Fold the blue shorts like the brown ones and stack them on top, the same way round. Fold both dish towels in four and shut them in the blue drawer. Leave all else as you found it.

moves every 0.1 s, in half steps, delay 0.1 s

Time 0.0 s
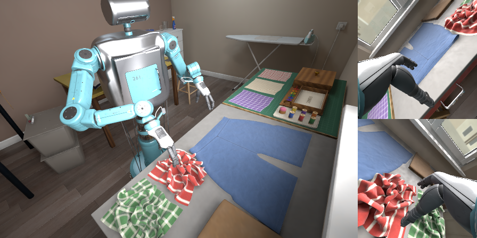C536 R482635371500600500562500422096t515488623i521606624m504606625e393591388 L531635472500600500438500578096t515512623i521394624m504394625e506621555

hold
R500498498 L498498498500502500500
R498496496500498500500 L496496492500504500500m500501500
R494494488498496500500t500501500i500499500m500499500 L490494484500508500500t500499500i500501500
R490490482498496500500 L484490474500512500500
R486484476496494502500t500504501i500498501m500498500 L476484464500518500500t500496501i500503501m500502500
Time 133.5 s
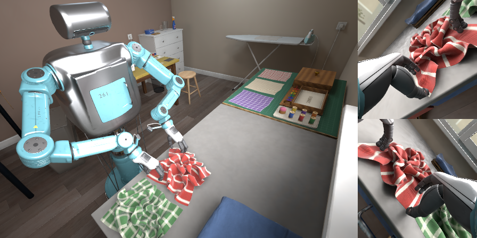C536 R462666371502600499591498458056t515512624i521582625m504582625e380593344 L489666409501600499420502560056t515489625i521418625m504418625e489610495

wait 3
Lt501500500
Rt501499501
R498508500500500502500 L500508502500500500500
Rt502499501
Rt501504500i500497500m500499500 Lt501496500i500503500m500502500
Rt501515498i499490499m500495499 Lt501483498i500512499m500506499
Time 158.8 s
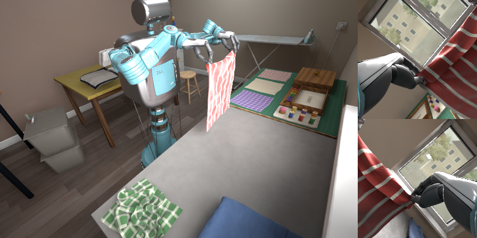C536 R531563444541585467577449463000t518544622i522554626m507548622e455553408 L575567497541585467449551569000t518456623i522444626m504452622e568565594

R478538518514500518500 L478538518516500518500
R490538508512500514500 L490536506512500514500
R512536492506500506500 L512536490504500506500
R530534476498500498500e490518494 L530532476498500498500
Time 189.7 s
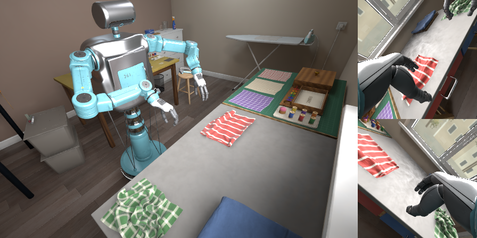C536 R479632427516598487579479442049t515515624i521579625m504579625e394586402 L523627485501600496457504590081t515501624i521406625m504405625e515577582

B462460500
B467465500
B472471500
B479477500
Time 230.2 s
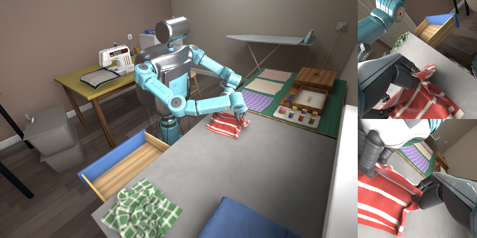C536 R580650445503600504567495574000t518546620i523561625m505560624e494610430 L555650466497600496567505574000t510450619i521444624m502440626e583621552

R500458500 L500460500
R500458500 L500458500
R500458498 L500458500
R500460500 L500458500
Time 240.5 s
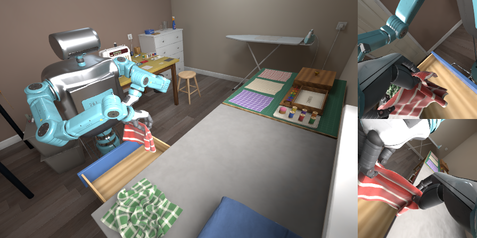C536 R453624403503600504567495574000t518546620i523561625m505560624e371601376 L428624424496600496567505574000t510450619i521444624m502440626e467610502

hold
R500502502 L500502502
R498506506 L498506506502500498500
R496514512 L496512512
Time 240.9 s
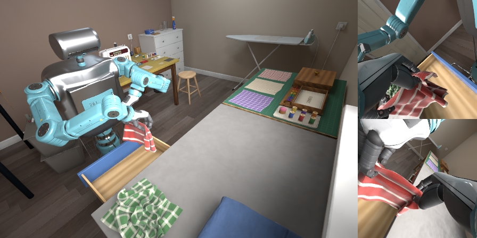C536 R453624403503600504567495574000t518546620i523561625m505560624e371601376 L428624424496600496567505574000t510450619i521444624m502440626e467610502

R496518518502498498500 L496518516504498496500
R496526524 L496524522506498494500
R496530526502498498500 L494530526508500494500
R496534528504498498500 L496534528508498494500
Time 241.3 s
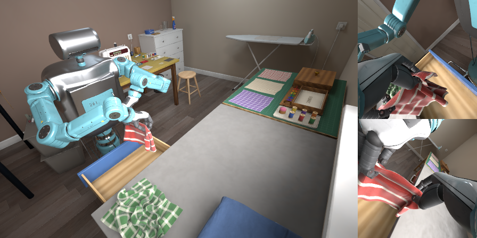C536 R452627406504600504566494575000t518546620i523561625m505560624e370604376 L428627428500600499566501575000t510450619i521444624m502440626e468612504

R498534528 L496536528508498494500
R500536526504500498500 L498534526508498494500
R500536526504498496500 L500536524508500494500
R500536524504498496500 L500538522508500492500
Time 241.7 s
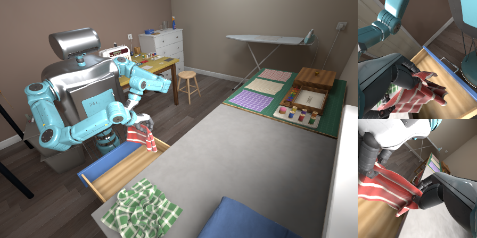C536 R452635412506600507566491575000t518546620i523561625m505560624e369610378 L427635434504600505565494575000t510450619i521444624m502440626e468614508

R504536522506500496500 L502538520508500492500
R504536520508500494500 L504538520508500492500
R504536518508500492500 L504540520508500494500
R504536518508500492500 L504540520508500494500
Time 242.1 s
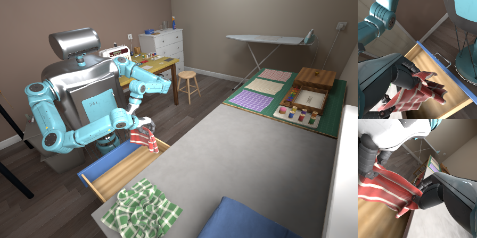C536 R452643417509599511565486575000t518546620i523561625m505560624e367616379 L428643438510599511565486575000t510450619i521444624m502440626e468616511

R508536518508500492500 L508540518508500492500
R512536518508500492500 L510538518508500492500
R514534520508500494500 L514538520508500492500
R518534524508500494500 L518536524508500494500
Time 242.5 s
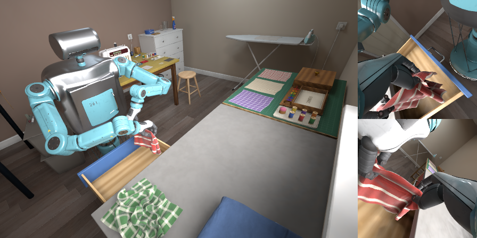C536 R454650422515597517564478574000t518546620i523561625m505560624e365622382 L429651443515598517564478574000t510450619i521444624m502440626e467619513

R520532526508500492500 L520534526508500494500
R520532526508500492500 L520534526508500494500
R518532520506500494500 L518536522508500492500
R512532514506500494500 L512536514508500494500
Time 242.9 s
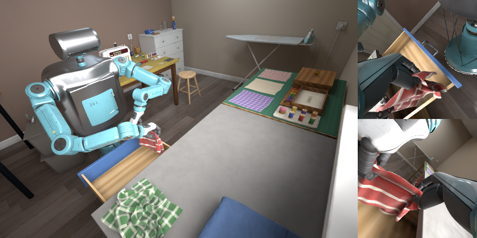C536 R458657427519595523562470572000t518546620i523561625m505560624e366627387 L434659448519596522563471572000t510450619i521443624m502440626e467620518

R504536506506500494500t502527484 L504538506506500494500
R496538494506502496500 L494542494506500496500
R490538486504502496500 L488542486504500496500
R486534480504500496500 L484536482
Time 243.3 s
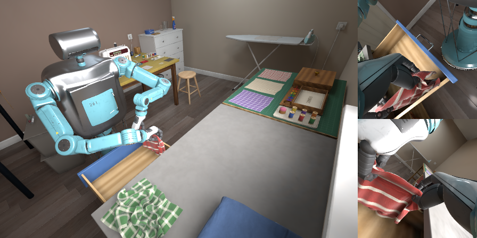C536 R460665429523594527561465571000t519546620i523561625m505560624e366632391 L435667450523593527561464571000t510450619i521443624m502440626e466622518

R482530478 L482530478502500498500
R478526474 L480524474
R478520470e478502484 L476518472
R478514474 L478514474
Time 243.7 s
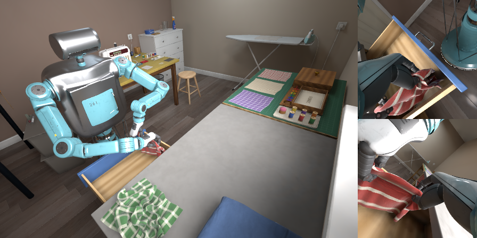C536 R456672424525593528560462570000t519546620i523561625m505560624e361635390 L432674445524593529561462570000t510450619i521443624m502440626e463626512

R482510476 L480508478
R486506484 L486504484
R492502488 L492502490
L496500494
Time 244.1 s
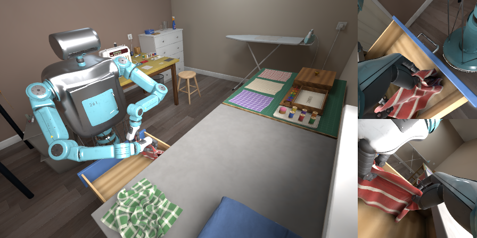C536 R452674419525593528560462570000t519546620i523561625m505560624e357635388 L427676440524593529561462570000t510450619i521443624m502440626e460627507

hold
R500500500
hold
hold
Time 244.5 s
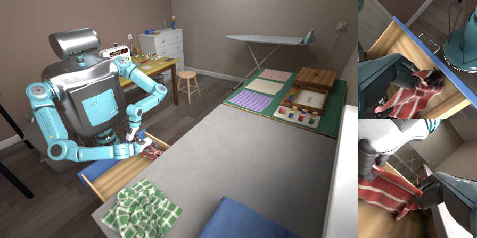C536 R452674418525593528560463570000t519546620i523561625m505560624e357635388 L427676440525593529561462570000t510450619i521443624m502440626e460627506

hold
hold
R502498500 L502500502
hold
hold
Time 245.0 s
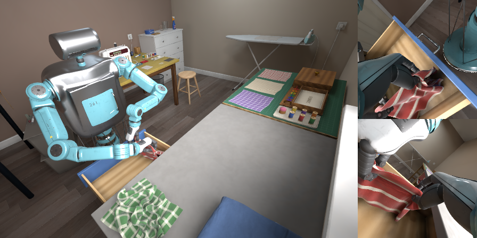C536 R452674418525593528560463570000t519546620i523561625m505560624e357635388 L427676440525593529561462570000t510450619i521443624m502440626e460627506

hold
hold
R498500498 L498500496
R496502494 L494502494
R490504488 L490504490
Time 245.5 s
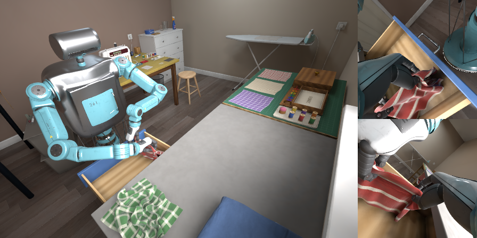C536 R451674418525593528560463570000t519546620i523561625m505560624e357635388 L427676439524593529561462570000t510450619i521443624m502440626e460627506

R486508484 L486506486
R482510480 L482508478
R480512476 L478510474
R478514474 L478512474
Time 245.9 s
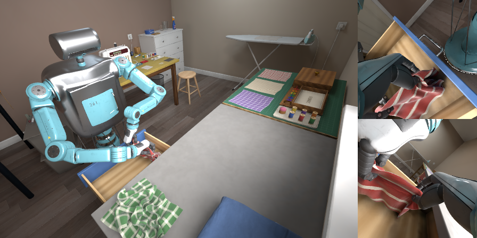C536 R448676415525593528560462570000t519546620i523561625m505560624e354636386 L424677436524593529561462570000t510450619i521443624m502440626e458628503

R478518474 L478512476i499523488
R478518476500500502500 L478514476498500500500
R480520476 L478516476496500502500
R480522476498500502500 L480518476
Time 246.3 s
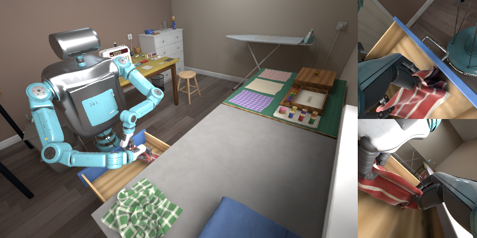C536 R444679409524593528561463570000t519546620i523561625m505560624e351637385 L419680430524593528561463570000t510450619i521443624m502440626e454630497

R480524476496500502500 L480518476498500502500
R480524476 L480520476498500502500
R482524478498500502500 L482522478496500502500
R482526480498500504500 L482522480496500502500
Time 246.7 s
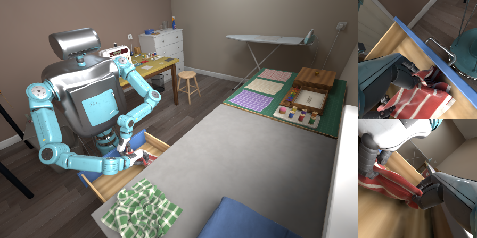C536 R439684404523594527561465571000t519546620i523561625m505560624e348637385 L415685425523594527561465571000t510450619i521443624m502440626e450631493

R482526480496500504500 L482524480496500502500
R482526480 L482526480496500502500
R482528480498500502500 L484526480496500502500
R484528482496500504500 L484526480496500504500
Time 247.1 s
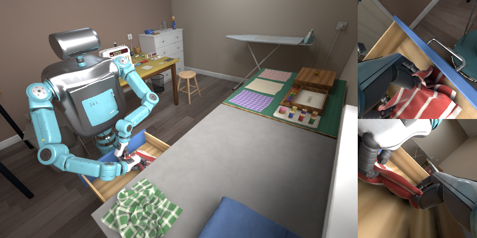C536 R435690400521595525562467572000t518546620i523561625m505560624e346638384 L411690421521595524562468572000t510450619i521443624m502440626e446634491

R486526482 L484528482
R488522484498500502500 L486524486498500502500
R490518488498500502500 L490518488
R494512492 L494512492
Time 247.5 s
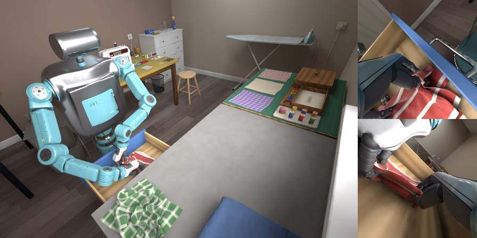C536 R433695396519595523562470572000t518546620i523561625m505560624e346638385 L408695417520595523562470572000t510450619i521443624m502440626e442635488

R496508496 L496508496498500500500
R498504498 L498504498
hold
hold
R500498498 L500498498500500502500
